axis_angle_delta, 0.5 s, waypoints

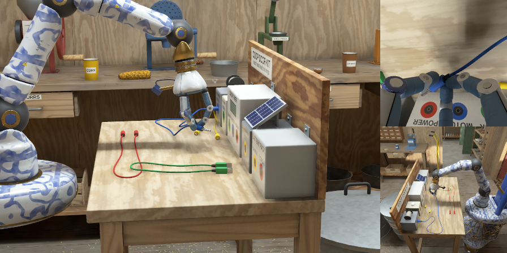R 564 -28 73, 15 -15 -98, 65 76 -2, 7, tips 0 -15 145, 8 7 142, -5 7 142. Base. Camera 305 -1695 474, 14 96 -23, 99 -15 -1

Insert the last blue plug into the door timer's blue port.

position: 1.9 1.3 -0.7; rotation: -0.03 0.02 1.00 34.2; gripper: 0.0; thumb: 0.0 1.8 -1.0; index: -1.5 -1.2 -1.1; middle: 1.4 -1.3 -1.2
base: 0.0 0.0 0.0
